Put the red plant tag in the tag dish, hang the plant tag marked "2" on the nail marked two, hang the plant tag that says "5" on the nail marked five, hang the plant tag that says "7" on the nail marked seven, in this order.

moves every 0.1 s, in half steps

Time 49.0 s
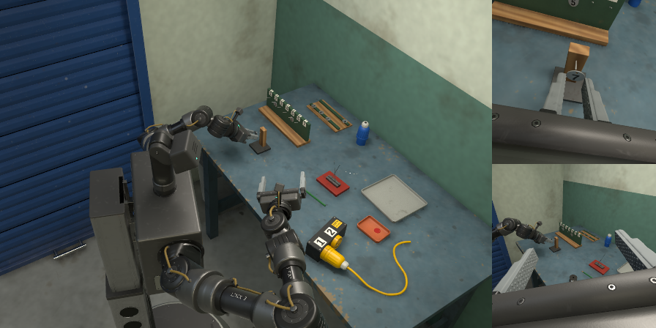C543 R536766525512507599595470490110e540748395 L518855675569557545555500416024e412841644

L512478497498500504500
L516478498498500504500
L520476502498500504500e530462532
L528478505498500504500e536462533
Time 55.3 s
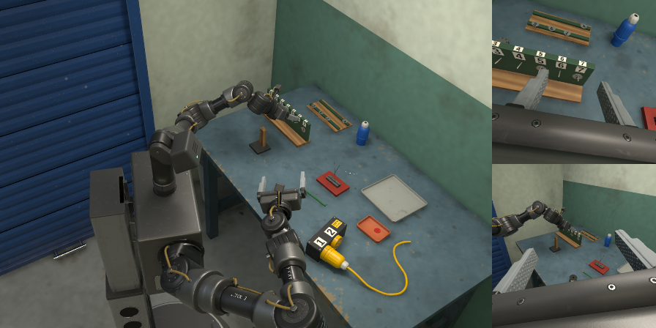C543 R536766525512507599595470490110e540748395 L557835688568559545555499417070e454821659

hold
hold
hold
hold
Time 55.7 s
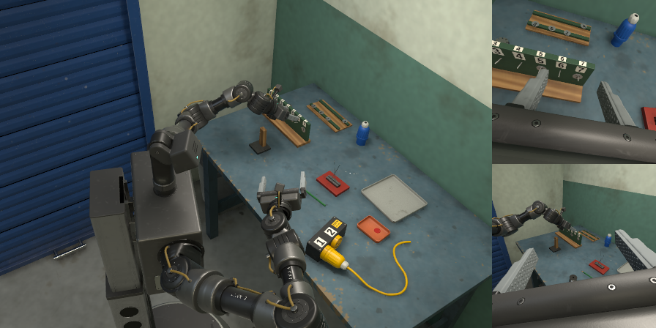C543 R536766525512507599595470490110e540748395 L557835688568559545555499417070e454821659

done
